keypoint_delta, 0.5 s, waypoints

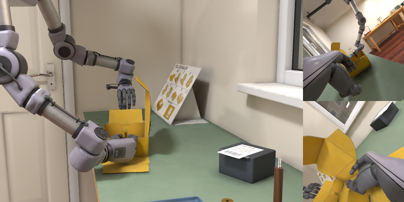R -93 313 1160, -3 3 100, 99 12 3, 7, tips 19 30 123, 22 61 124, 5 43 73, -11 40 65, -27 38 58. L -132 284 1537, 5 88 -48, -7 48 87, 46, tips 15 -16 124, 23 -77 126, 5 -77 125, -14 -78 121, -35 -78 109. Base. Camera 1180, 0 16 99, 100 1 0

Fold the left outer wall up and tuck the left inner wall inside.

R499506500490498499507501500t495495501i501508502m500500502r500500502l500500501 L501501448503501496509493491t500501500i500500500m500500500r500500500l500500500 B500500500
